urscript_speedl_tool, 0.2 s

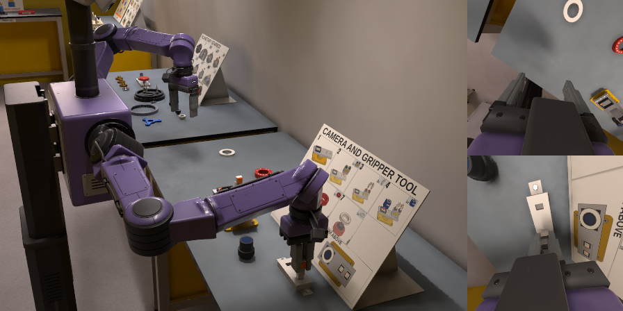R 161 669 923, 0 100 0, 94 0 34, 15. L -160 527 1583, 0 100 0, 77 0 -64, 80. Base. Camera 723, 0 40 92, 100 -1 0

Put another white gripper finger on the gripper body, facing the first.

speedl(in_tool([0.060, -0.009, -0.138, 0.00, 0.00, 0.77]), a=5) # right
rq_move(255) # right
speedl(in_tool([0.000, 0.000, 0.000, 0.00, 0.00, 0.00]), a=5) # left
rq_move(39) # left
set_base([0.000, 0.000, 0.00])
